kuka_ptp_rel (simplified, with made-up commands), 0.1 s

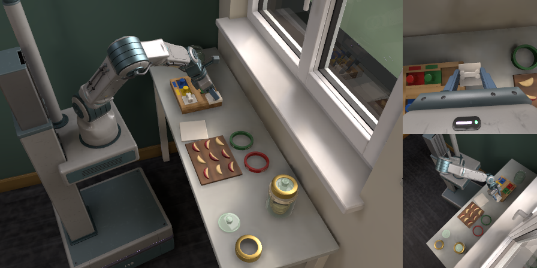R joints 72 38 80 128 96 -39 72, 537 -74 105, 50 -9 -86, -17 -99 0, 47. Torso joints 394. Base. Camera -58 -1118 1079, 32 63 -71, 89 -46 -1

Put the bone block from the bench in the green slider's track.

PTP_REL {A1 -2.95, A2 -0.33, A3 -0.84, A4 0.15, A5 -1.33, A6 -0.53, A7 3.37}
GRIP(41.2)
